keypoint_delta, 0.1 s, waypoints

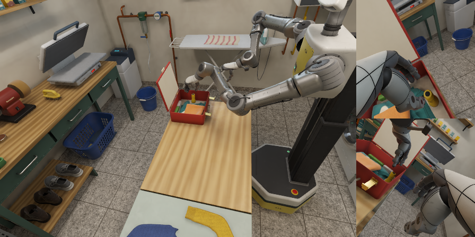R 256 782 1256, -33 94 6, -93 -34 16, 69, tips 12 8 134, 25 94 135, 7 93 135, -11 94 131. L 23 803 1184, 4 98 17, 97 0 -26, 42, tips 14 -22 134, 25 -79 136, 7 -80 136, -12 -80 132. Base. Camera 934, -7 67 74, 99 10 0

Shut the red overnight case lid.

R500500500504502499495498498t499499500i500500501m500500500r500501501 L500493498495500503503501499t500497501i500504500m500504500r500504500 B501500500
